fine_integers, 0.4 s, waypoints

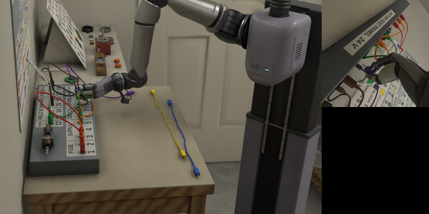R 479 -468 976, 44 -88 -16, 90 44 3, 8, tips 13 27 104, 20 48 105, 6 48 105, -8 36 47. Base. Camera 1588 753 1700, -71 -56 -42, -64 77 5
47909,-46844,97632,9701,15104,-7828,822,1290,2691,10439,2023,4753,10525,575,4794,10503,-815,3596,4686,0,0,0

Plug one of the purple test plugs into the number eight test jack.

47950,-46943,96222,9524,14913,-7978,0,1503,4053,9927,1865,4012,10246,508,4132,10212,-813,3600,4679,-9,8,1
